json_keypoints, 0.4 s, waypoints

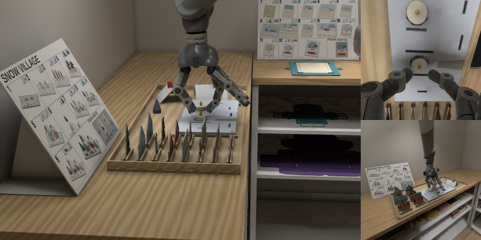R 581 -24 67, -5 1 -100, -100 6 5, 27, tips 0 -27 176, 30 121 160, 0 23 178, -30 124 157. Base. Camera 525 1552 531, 7 -95 -31, -100 -7 -2
{"arm": {"points": [586.9, -24.3, 186.5, 604.1, -25.0, 65.4, 557.4, -22.4, 67.9], "thumb": [0.0, -26.9, 175.9], "index": [30.3, 120.8, 160.5], "middle": [0.0, 23.1, 178.2], "ring": [-30.3, 124.5, 157.1]}, "base": [0.0, 0.0, 0.000]}

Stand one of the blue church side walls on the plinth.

{"arm": {"points": [577.4, 43.4, 226.3, 591.8, 42.8, 105.8, 556.6, 44.8, 106.8], "thumb": [0.0, -20.5, 174.8], "index": [30.3, 124.1, 157.2], "middle": [0.0, 16.3, 176.7], "ring": [-30.3, 123.5, 157.5]}}
